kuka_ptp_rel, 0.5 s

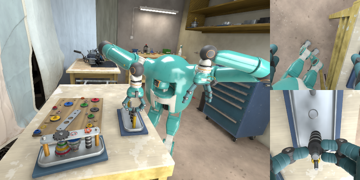R joints 133 54 -97 105 108 -75 -53, 476 -69 112, 1 0 -100, -61 79 -1, 18, tips 0 -18 129, 12 17 131, -12 17 131. L joints 115 89 -56 131 -62 100 26, 358 231 218, 0 1 -100, 69 -73 0, 126, tips 0 75 145, 12 -74 147, -12 -74 147. Torso joints 384. Base. Camera 1106 220 503, -85 -39 -36, -44 89 7

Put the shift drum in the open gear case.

R: PTP_REL {A1 -0.14, A2 -0.80, A3 -0.17, A4 -0.80, A5 0.19, A6 -0.70, A7 -0.09}
R: GRIP(3.8)
R: SET_index({index_x 0.0, index_y -1.7, index_z -1.2})
